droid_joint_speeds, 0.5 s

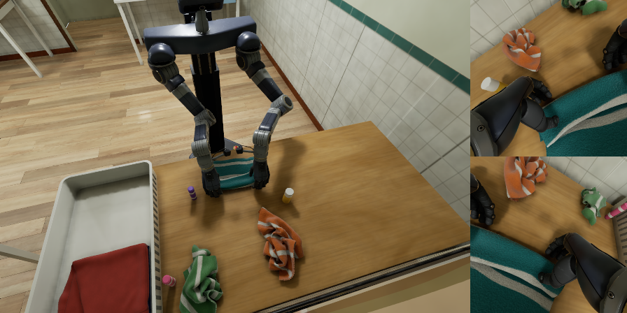R joints -38 46 46 75 -24 -82 2, 589 -82 837, -18 19 -97, 98 -10 -20, 43, tips 15 18 125, 21 76 126, 4 76 126, -13 76 121, -28 78 109. L joints 25 59 -68 71 44 -72 42, 600 85 838, -19 -17 -97, -98 2 19, 44, tips 15 -17 124, 21 -76 125, 4 -76 125, -13 -76 121, -28 -78 109. Torso joints 549. Base. Camera 1078 -125 1733, -58 15 -80, 26 96 -1

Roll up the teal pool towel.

[0.00, -0.04, 0.01, -0.03, 0.02, 0.06, 0.01, 0.55, 0.000, 0.000, 0.000, 0.000, 0.000, 0.000, 0.000, 0.000, 0.000, 0.000, 0.000, 0.000, 0.000, 0.000, 0.000, 0.01, -0.02, -0.06, -0.03, 0.00, 0.07, 0.01, 0.55, 0.000, 0.000, 0.000, 0.000, 0.000, 0.000, 0.000, 0.000, 0.000, 0.000, 0.000, 0.000, 0.000, 0.000, 0.000, 0.000, 0.000, 0.000, 0.000]
